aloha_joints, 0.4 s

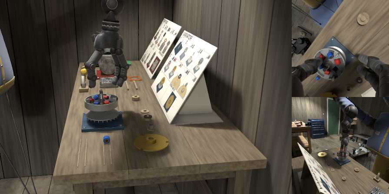R joints 122 17 -114 118 -69 27 136, 590 -9 136, -11 -11 -99, 62 77 -15, 90, tips 0 -57 177, 15 55 178, -15 55 178. Torso joints 572. Base. Camera 827 -1050 456, -9 94 -34, 100 9 0
[2.131, 0.291, -1.998, 2.064, -1.202, 0.477, 2.376, 0.59, 0.000, -0.057, 0.177, 0.015, 0.055, 0.178, -0.015, 0.055, 0.178, 0.572, 0.000, 0.000, 0.000]

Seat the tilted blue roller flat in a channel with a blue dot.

[2.112, 0.271, -2.012, 2.044, -1.203, 0.467, 2.467, 0.59, 0.000, -0.057, 0.176, 0.015, 0.055, 0.179, -0.015, 0.056, 0.178, 0.572, 0.000, 0.000, 0.000]
